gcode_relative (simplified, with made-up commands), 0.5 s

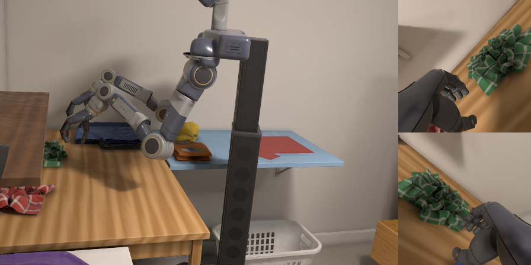R 614 -145 963, 5 2 -100, 94 33 5, 40, tips 15 19 125, 21 75 126, 4 75 125, -13 74 121, -27 76 109. L 552 104 951, 7 1 -100, -99 -7 -7, 40, tips 15 -20 125, 21 -74 125, 4 -74 125, -13 -75 121, -27 -76 109. Base. Camera 26 1761 1493, 3 -96 -27, -99 -5 9

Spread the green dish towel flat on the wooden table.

T1 G91 G1 X20.7 Y-20.5 Z-8.7 A0.0 B-0.8 C2.6 S40.7
T2 G91 G1 X7.3 Y-21.3 Z-6.6 A0.2 B0.2 C4.7 S40.4
